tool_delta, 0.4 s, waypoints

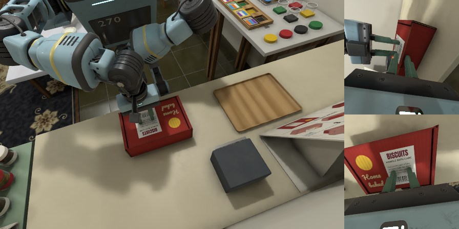R -125 492 304, 1 100 -2, -94 0 -33, 30. L -147 498 372, 31 26 -91, -9 97 24, 18. Base. Camera 568, -6 84 54, 100 8 0

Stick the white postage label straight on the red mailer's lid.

R469500505500498501500 L500499503500500500499
